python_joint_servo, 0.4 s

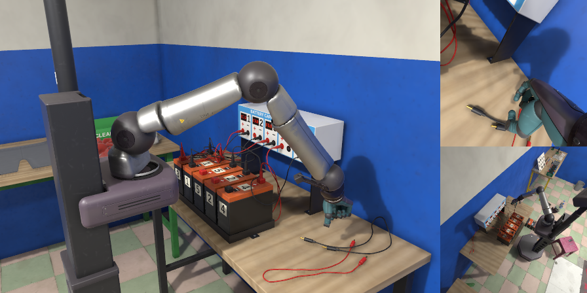R joints 41 68 15 77 -134 -25 80, 610 -210 894, -2 2 -100, 92 39 -1, 11, tips 17 28 107, 18 66 108, 6 43 74, -10 40 66, -21 39 60. Torso joints 829. Base. Camera -216 -892 1502, 49 81 -32, 85 -53 -2
arm.servo_j([0.710, 1.179, 0.267, 1.347, -2.340, -0.428, 1.399])
arm.gripper.move(0.011)
arm.move_thumb(0.017, 0.028, 0.107)
arm.move_index(0.018, 0.066, 0.108)
arm.move_middle(0.006, 0.043, 0.074)
arm.move_ring(-0.010, 0.040, 0.066)
arm.move_little(-0.021, 0.039, 0.060)
torso.move(0.829)
base.move(0.000, 0.000, 0.000)

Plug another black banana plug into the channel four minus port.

arm.servo_j([0.745, 1.229, 0.300, 1.331, -2.402, -0.521, 1.326])
arm.move_thumb(0.018, 0.028, 0.106)
